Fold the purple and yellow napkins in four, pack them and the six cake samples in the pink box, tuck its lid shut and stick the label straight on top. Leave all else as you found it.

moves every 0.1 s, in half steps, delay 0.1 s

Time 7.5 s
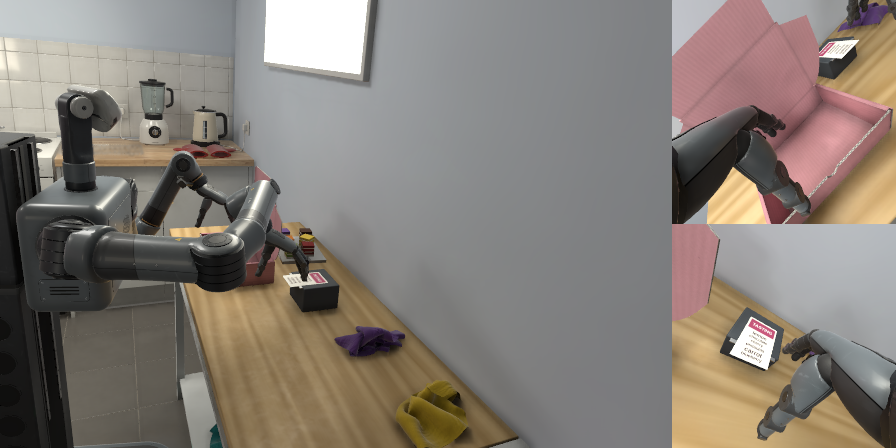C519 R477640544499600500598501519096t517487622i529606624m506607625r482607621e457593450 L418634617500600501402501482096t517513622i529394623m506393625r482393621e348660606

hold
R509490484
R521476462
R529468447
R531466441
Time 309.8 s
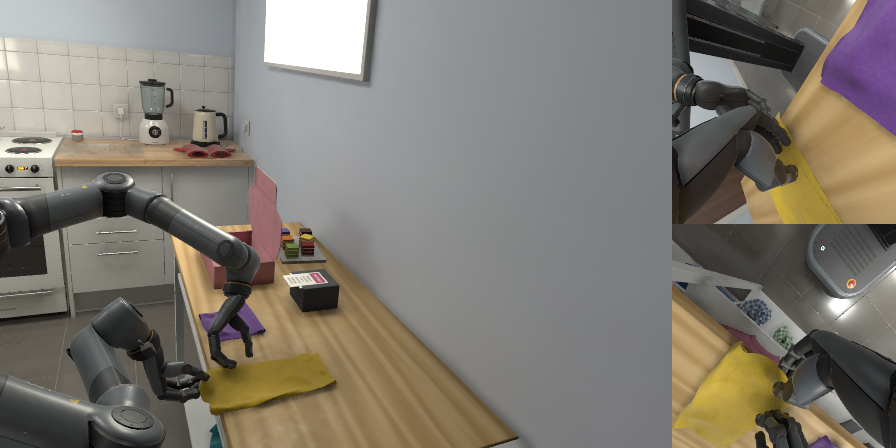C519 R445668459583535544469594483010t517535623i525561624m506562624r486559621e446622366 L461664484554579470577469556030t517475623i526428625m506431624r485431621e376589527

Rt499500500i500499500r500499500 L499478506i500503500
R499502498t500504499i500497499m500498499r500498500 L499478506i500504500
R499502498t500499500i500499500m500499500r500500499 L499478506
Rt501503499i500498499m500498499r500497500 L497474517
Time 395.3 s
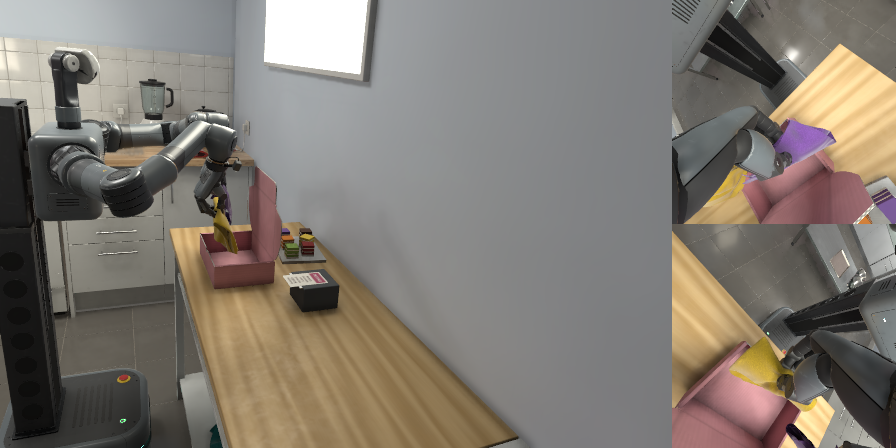C519 R425615588532585541419547465000t516545620i524558624m506558623r487554621e393579502 L416614648555583512576444533000t517456621i525441625m506442624r487448621e352580708

R504504473 L531504446504500495500
R504502473501500497500 L533504445506500494500
R503502476 L531504448506500494500
R502500484 L517502467
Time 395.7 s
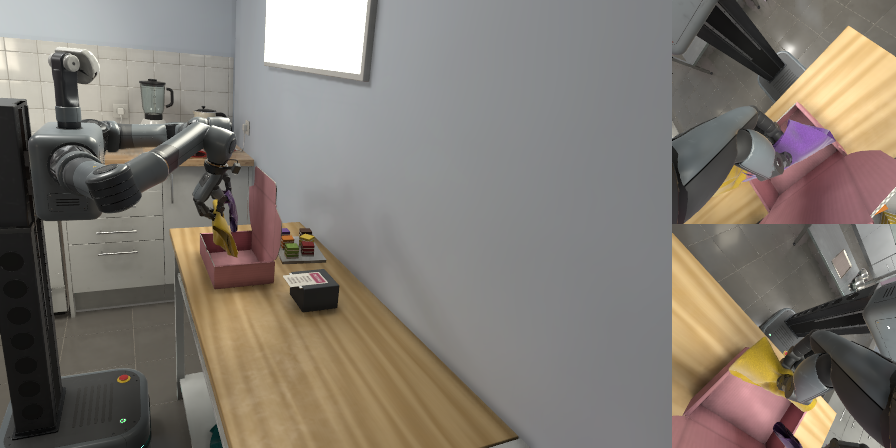C519 R426615582533585542420549465000t516545620i524558624m506558623r487554621e388576498 L423615636559580515574440530000t517456621i525441625m506442624r487448621e360579698

hold
hold
hold
L500500500
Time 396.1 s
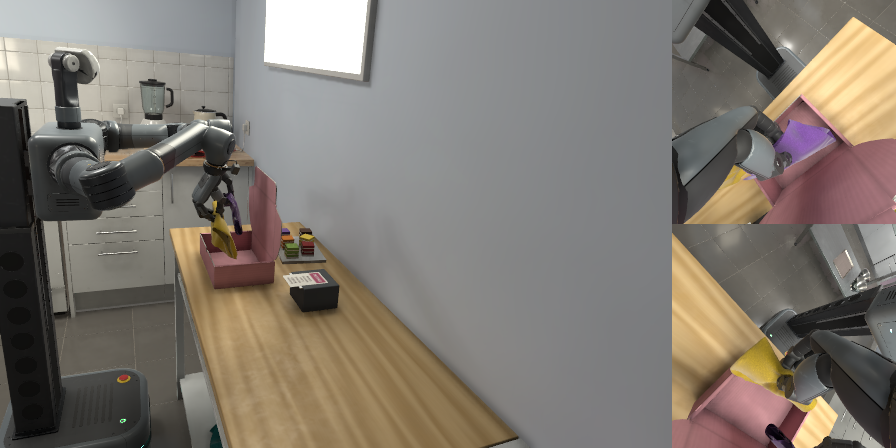C519 R426615580534584542420549465000t516545620i524558624m506558623r487554621e387575497 L425615632560579516573439530000t517456621i525441625m506442624r487448621e363579694

hold
hold
hold
hold
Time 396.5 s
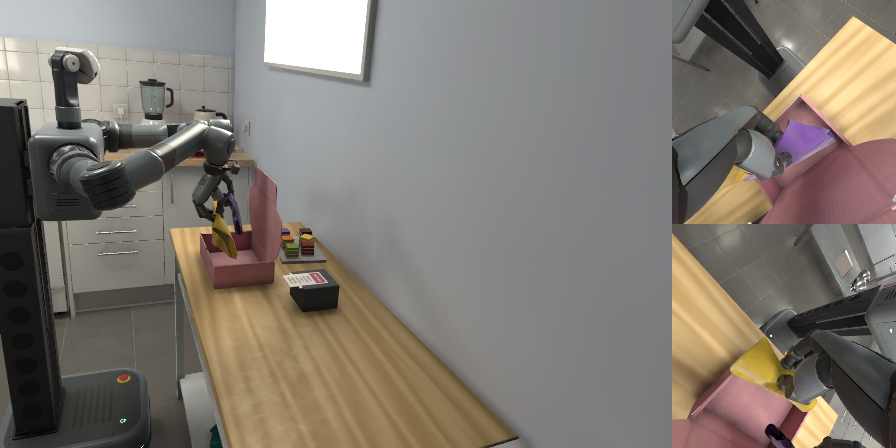C519 R426615580534585542420549465000t516545620i524558624m506558623r487554621e387575497 L426615632560579516573439530000t517456621i525441625m506442624r487448621e363579694

hold
hold
hold
hold
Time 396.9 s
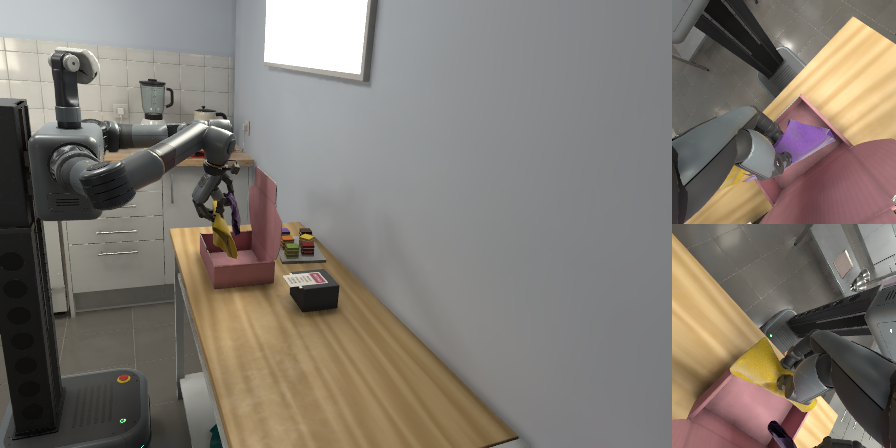C519 R426615580534585542420549465000t516545620i524558624m506558623r487554621e387575497 L426615632560579516573439530000t517456621i525441625m506442624r487448621e363579694

hold
hold
hold
hold
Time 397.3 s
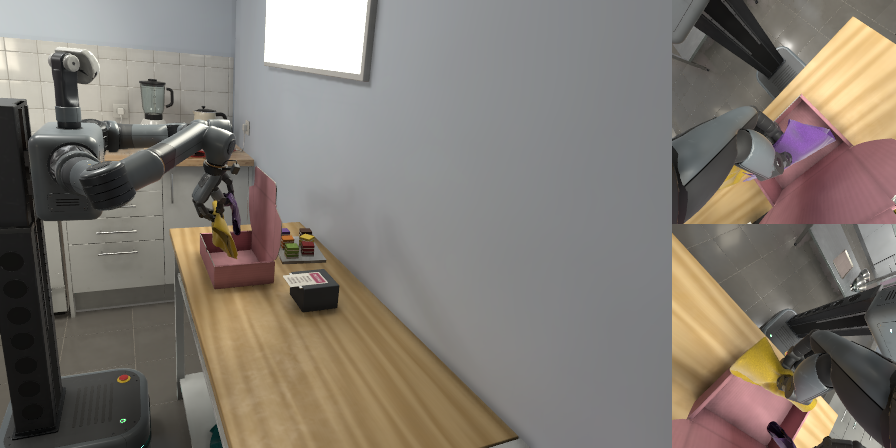C519 R426615580534585542420549465000t516545620i524558624m506558623r487554621e387575497 L426615632560579516573439530000t517456621i525441625m506442624r487448621e363579694

L508514502503496493500
L517530503505492489500
L518536502505492489500
L518536502504490488500
